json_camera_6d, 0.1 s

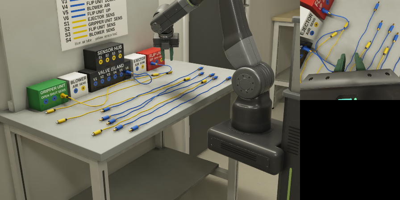R 80 -194 1870, 9 72 69, 99 2 -15, 26. Base. Camera 589, -4 -94 -35
{"arm": {"position": [0.080, -0.194, 1.870], "rotation": [0.122, -0.694, 0.710, 0.989, 0.023, -0.148], "gripper": 0.026}, "base": [0.000, 0.000, 0.000]}

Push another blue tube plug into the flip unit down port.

{"arm": {"position": [0.119, -0.209, 1.904], "rotation": [0.221, -0.695, 0.684, 0.966, 0.059, -0.252], "gripper": 0.026}, "base": [0.000, 0.000, 0.000]}
